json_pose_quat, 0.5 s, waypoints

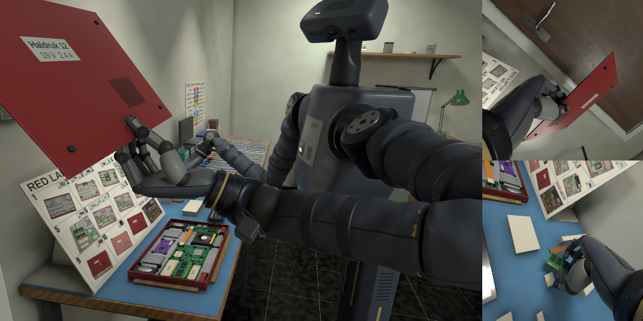R 455 -435 51, 2 1 -100, 88 48 2, 15, tips 17 26 107, 17 66 108, 6 45 63, -10 42 56, -22 41 51. L 482 321 443, 49 -14 86, -87 3 50, 0, tips 15 -41 124, 21 -53 125, 5 -51 125, -11 -48 118, -28 -53 108. Base. Camera 376 724 522, -11 -95 -29, -99 10 4
{"right": {"position": [0.455, -0.435, 0.051], "rotation": [0.006, 0.509, 0.861, 0.008], "gripper": 0.015, "thumb": [0.017, 0.026, 0.107], "index": [0.017, 0.066, 0.108], "middle": [0.006, 0.045, 0.063], "ring": [-0.010, 0.042, 0.056], "little": [-0.022, 0.041, 0.051]}, "left": {"position": [0.482, 0.321, 0.443], "rotation": [0.703, 0.226, 0.139, 0.660], "gripper": 0.000, "thumb": [0.015, -0.041, 0.124], "index": [0.021, -0.053, 0.125], "middle": [0.005, -0.051, 0.125], "ring": [-0.011, -0.048, 0.118], "little": [-0.028, -0.053, 0.108]}, "base": [0.000, 0.000, 0.000]}

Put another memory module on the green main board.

{"right": {"position": [0.463, -0.239, 0.059], "rotation": [0.002, 0.635, 0.773, 0.004], "gripper": 0.000, "thumb": [0.017, 0.029, 0.105], "index": [0.018, 0.060, 0.106], "little": [-0.021, 0.040, 0.052]}, "left": {"position": [0.482, 0.321, 0.444], "rotation": [0.703, 0.226, 0.138, 0.660], "thumb": [0.019, -0.079, 0.101], "index": [0.019, -0.032, 0.114], "middle": [0.005, -0.038, 0.117], "ring": [-0.011, -0.047, 0.117]}}
